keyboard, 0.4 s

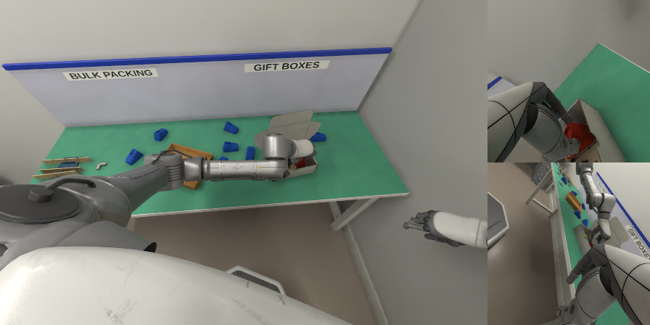R 515 586 174, 10 96 25, -86 -4 51, 25, tips 14 22 134, 16 80 135, 7 47 80, -11 43 71. L 237 637 481, 16 93 32, -94 25 -23, 14, tips 15 -29 134, 16 -69 135, 7 -49 68, -11 -46 60. Base. Head 20 54. Camera 700, 0 81 59, 100 0 0

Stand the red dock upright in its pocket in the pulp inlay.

L> a2 f2 s3 x14
